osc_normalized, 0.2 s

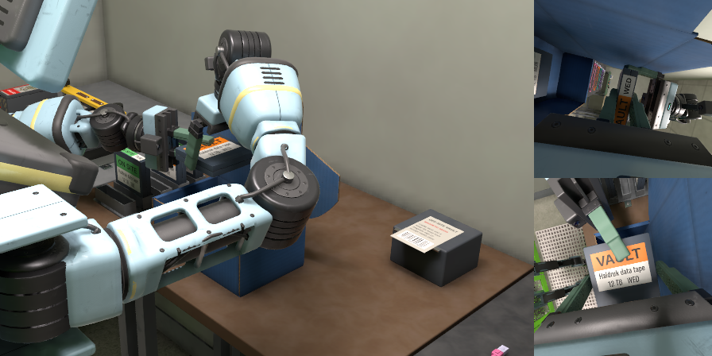R 543 34 206, -1 33 -94, 100 4 1, 109. L 547 74 201, 38 -93 0, 0 0 100, 21. Base. Camera -198 -926 733, 60 67 -43, 75 -66 2

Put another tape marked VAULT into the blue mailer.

[0.000, 0.000, 0.000, 0.000, 0.000, 0.000, -0.32, 0.000, 0.000, 0.000, 0.000, 0.000, 0.000, 1.00, 0.000, 0.000, 0.000]
